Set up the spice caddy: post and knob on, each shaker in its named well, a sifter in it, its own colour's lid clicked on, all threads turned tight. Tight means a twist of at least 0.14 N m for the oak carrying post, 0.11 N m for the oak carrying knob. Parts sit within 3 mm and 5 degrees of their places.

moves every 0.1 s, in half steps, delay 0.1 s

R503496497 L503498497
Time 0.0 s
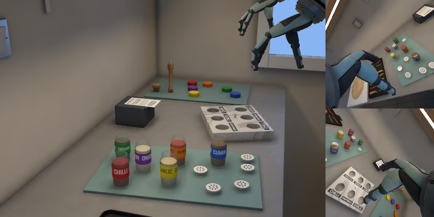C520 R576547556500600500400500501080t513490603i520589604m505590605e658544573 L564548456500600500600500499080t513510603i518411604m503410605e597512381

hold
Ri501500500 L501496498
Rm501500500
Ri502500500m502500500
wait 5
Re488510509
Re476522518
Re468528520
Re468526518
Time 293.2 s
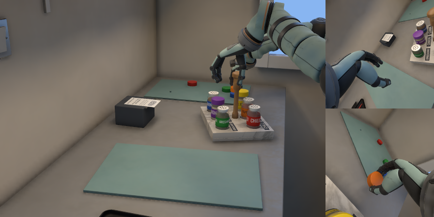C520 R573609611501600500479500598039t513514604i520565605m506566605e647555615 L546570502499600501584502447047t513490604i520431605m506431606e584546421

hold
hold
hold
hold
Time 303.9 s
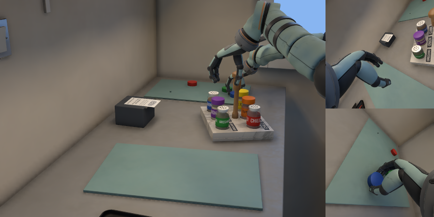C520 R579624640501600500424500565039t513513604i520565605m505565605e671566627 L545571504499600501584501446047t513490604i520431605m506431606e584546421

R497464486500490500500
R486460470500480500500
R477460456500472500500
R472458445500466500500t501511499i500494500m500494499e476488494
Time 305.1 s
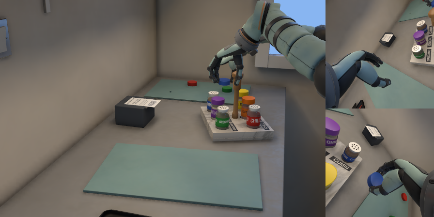C520 R560599606500600501400500506039t513513604i520565605m505565605e656562622 L545571504499600501584501446047t513490604i520431605m506431606e584545421

R456482414500472500500
R458496414500474502500
R465508426500478500500
R476510446500484500500
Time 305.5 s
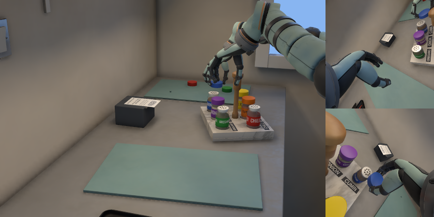C520 R550598587500600501401501485039t513513604i520565605m505565605e644563615 L545571504499600501584501446047t513490604i520431605m506431606e584545421

R487506466499490502500
R497502486
hold
hold
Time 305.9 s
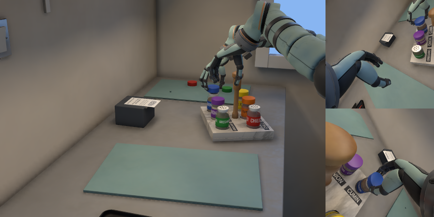C520 R547599582500600500402500479039t513513604i520565605m505565605e639564612 L545571504499600501584501446047t513490604i520431605m506431606e584545421

hold
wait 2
R504496501
hold
hold
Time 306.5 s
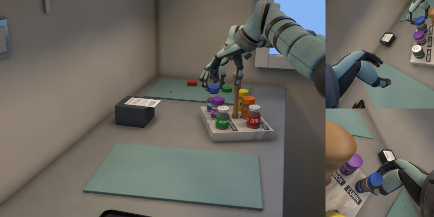C520 R547599582500600500402500479039t513513604i520565605m505565605e639565612 L545571504499600501584501446047t513490604i520431605m506431606e584545421

hold
R497500497504500484500
R495502495507500469500
R497504495507500471500t500513498i500494499
R501506496506500482500t500515498m500493499
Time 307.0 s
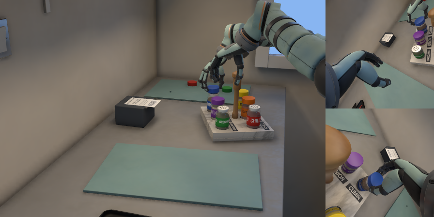C520 R547600582508600502403508479039t513513604i520565605m505565605e634563607 L545571504499600501584501447047t513490604i520431605m506431606e584545421

R508504498501500498500t500516497i500493499
R513502501499500513500e517502518
R513502503494500524500t501512498i499495499m500494498
R511504503493500531500
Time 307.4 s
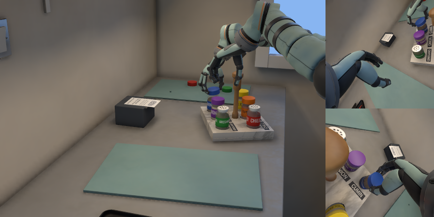C520 R547602582515599504403515479039t512513604i521565605m505566606e633563607 L545571504499600501584501446047t513490604i520431605m506431606e584545421

R507502502495500522500i499494499m499493498
R504498499
hold
Rt502512499
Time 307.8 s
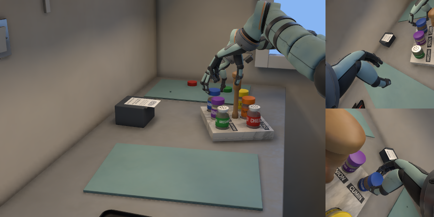C520 R548603582500600501402500479039t512513604i521565605m505566605e640565613 L545571504499600501584501446047t513490604i520431605m506431606e584545421

hold
hold
R501504498t501515497i499493499m501493498
R500512498t501525494i499488498m500488497
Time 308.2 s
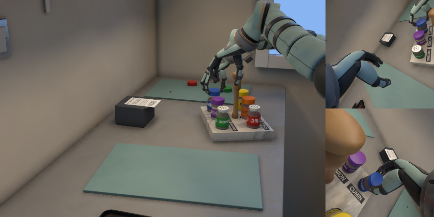C520 R548603582500600501402500479039t514513605i521565605m504565605e640565613 L545571504499600501584501446047t513490604i520431605m506431606e584545421

R500516498t502531491i498485497m500485496
R502518500t502532490i498484497m500484495
R502522500t503536487i498483496m500482494
R500524502t503538485i498480495m500480493
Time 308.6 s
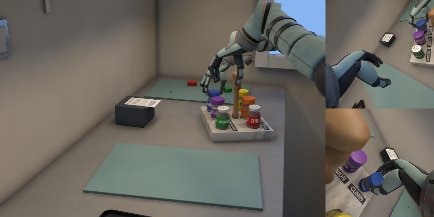C520 R548604582499600501402500479037t513514604i521564605m504565605e639566613 L545570504499600501584502446047t513490604i520431605m506431606e584545421

R500522502t503540484m500479493
Rt504540483
hold
hold
R500508502t501522495i498490499m500489498
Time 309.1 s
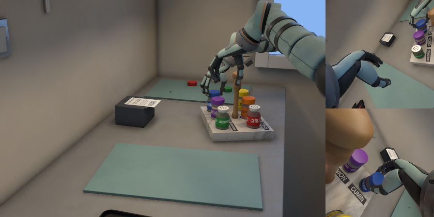C520 R548605581499600501402499479036t514515604i522562605m504565604e639567613 L545571504499600501584501446047t513490604i520431605m506431606e584546421

R500500502500502498500t499500500i500499500m500499500
R502500501t500499500i500501500m500501500
R504498501t500499500i500502500m500502500
R504482501t500500499i500502500m500502500
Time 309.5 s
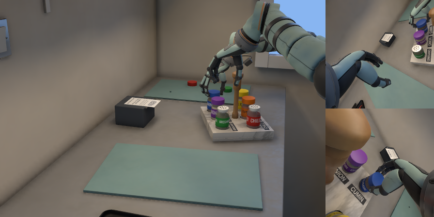C520 R547605582500600500402500480040t514511604i522564605m504566605e639566613 L544571504499600501584501446047t513490604i520431605m506431606e584546421

R504462501500502500500t500499500i500503500m500503500
R506454507500512500500t500492500i499509500m500509500
R509460520502520500500t499491500i499510500m501510500
R514470546502528500500t499493500i499507500m501507500
